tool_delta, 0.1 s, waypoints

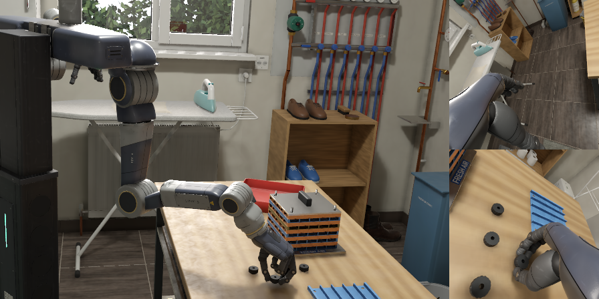R 175 727 1368, 0 100 0, 99 0 -13, 18, tips 15 29 124, 24 62 125, 6 62 125, -10 43 56, -22 42 51. L -466 382 2100, 0 100 0, -67 0 -74, 96, tips 15 12 123, 21 -106 124, 4 -106 125, -13 -107 122, -28 -104 102. Base. Camera 746, 2 28 96, 100 -6 0

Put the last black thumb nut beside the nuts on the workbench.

R501500502500500499503t500498500i500502500m500502500r500500500l501499500 L501500500500500500500 B500500500
